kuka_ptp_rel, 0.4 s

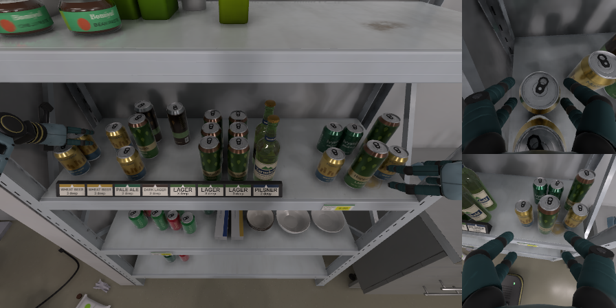R joints -7 35 44 137 60 -99 87, 417 -402 208, 70 9 -71, 14 -99 0, 75, tips 19 -46 131, 19 46 131, -19 46 131, -19 -45 131. L joints 48 50 -22 52 69 -55 63, 670 530 101, 71 -7 -70, -9 -100 1, 73, tips 18 45 131, 19 -44 131, -19 -44 131, -19 44 131. Torso joints 934. Base. Head 0 45. Camera 135 0 556, 70 0 -71, 0 -100 0

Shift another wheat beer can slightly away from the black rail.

R: PTP_REL {A1 0.03, A2 0.03, A3 -0.06, A4 -0.05, A5 -0.02, A6 0.02, A7 0.01}
L: PTP_REL {A1 0.03, A2 -0.21, A3 0.04, A4 -0.29, A5 -0.08, A6 0.13, A7 -0.18}
L: GRIP(72.9)
